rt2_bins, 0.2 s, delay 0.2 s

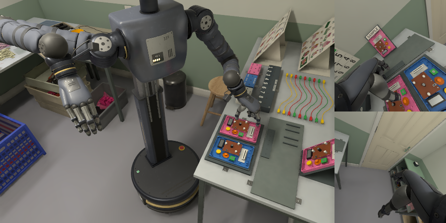R 330 -370 1265, 0 0 -100, 100 0 0, 96, tips 15 -12 123, 21 106 124, 4 106 125, -13 107 122, -28 104 102. L 419 252 958, 0 -1 -100, -88 -48 0, 54, tips 15 1 125, 15 -94 126, 6 -43 74, -10 -40 66, -21 -39 59. Base. Camera 900 -399 1740, -65 33 -68, 51 86 -7

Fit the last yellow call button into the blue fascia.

0 128 128 128 128 128 128 0 128 128 128 128 128 128 128 128 128 128 128 128 128 128 128 129 138 133 129 127 131 111 128 128 128 128 128 128 128 128 128 128 128 128 128 128 128 128 128 128
